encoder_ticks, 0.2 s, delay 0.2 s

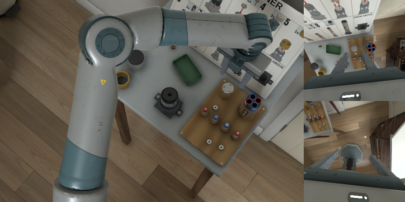R joints 126 20 -80 109 -50 98 -84, 399 -20 330, 0 0 -100, 0 -100 0, 128. L joints -43 137 34 89 124 -74 44, 627 409 159, 0 0 -100, 34 -94 0, 54. Torso joints 618. Camera 202 125 1253, 16 29 -94, 87 -50 -1
3484,2272,1138,3292,1478,3159,1087,128,1560,3608,2434,3060,3460,1208,2552,54,618

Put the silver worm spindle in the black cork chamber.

3484,2272,1138,3292,1477,3159,1087,128,1525,3600,2422,3084,3435,1261,2567,54,618
